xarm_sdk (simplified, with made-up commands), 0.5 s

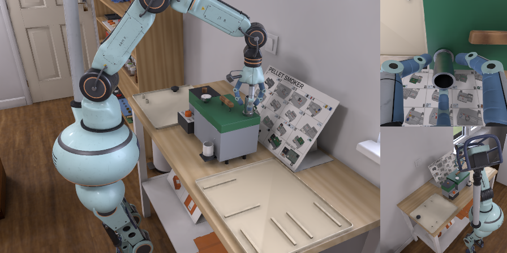R 477 -260 235, -1 0 -100, 49 87 -1, 45, tips 0 -30 146, 27 15 147, -27 15 147. Base. Camera -185 -1200 786, 36 79 -50, 91 -41 -1
arm.set_servo_cartesian([476.8, -260.4, 234.9, -179.7, -0.4, 150.8])
arm.set_gripper_position(269)
arm.move_thumb(0.0, -30.3, 146.4)
arm.move_index(26.6, 15.0, 146.8)
arm.move_middle(-26.5, 15.3, 146.6)
base.move(0.0, 0.0, 0.0)

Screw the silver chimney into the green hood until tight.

arm.set_servo_cartesian([476.9, -260.5, 235.1, -179.7, -0.1, 156.5])
arm.set_gripper_position(163)
arm.move_thumb(0.0, -22.2, 146.4)
arm.move_index(17.0, 10.0, 146.8)
arm.move_middle(-19.7, 10.8, 146.6)
base.move(0.1, 0.0, 0.0)
